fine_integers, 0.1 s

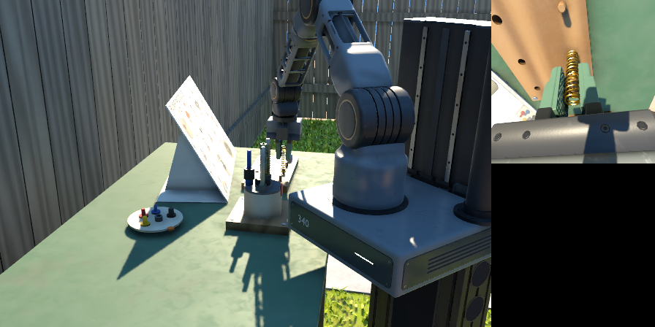R -70 -467 83, 0 -1 -100, -71 70 0, 16. Base. Camera 759 678 561, -49 -80 -34, -85 52 0
-7044,-46717,8274,12129,-28923,95,1600,0,0,0

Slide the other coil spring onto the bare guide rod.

-6547,-45983,11589,12128,-28919,110,1117,11,0,-4
